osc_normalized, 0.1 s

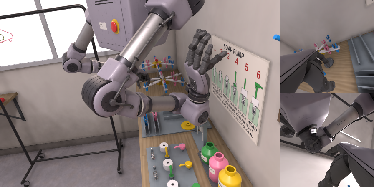R 70 -301 592, 60 -29 75, -75 12 65, 96, tips 15 -12 123, 26 105 124, 5 106 125, -16 106 122, -40 102 103. L 282 372 202, 1 1 -100, -100 7 -1, 28, tips 15 -16 124, 23 -76 125, 5 -43 74, -11 -40 65, -27 -37 59. Base. Camera -421 -644 747, 49 75 -44, 79 -60 -14

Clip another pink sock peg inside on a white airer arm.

[0.000, 0.000, 0.000, 0.000, 0.000, 0.000, -1.00, 0.000, 0.000, 0.000, 0.000, 0.000, 0.000, 0.000, 0.000, 0.000, 0.000, 0.000, 0.000, 0.000, 0.000, 0.000, -0.077, -0.081, -0.076, -0.002, 0.005, -0.082, 0.40, 0.000, 0.000, 0.000, 0.000, 0.000, 0.000, 0.000, 0.000, 0.000, 0.000, 0.000, 0.000, 0.000, 0.000, 0.000, 0.000, 0.000, 0.000]
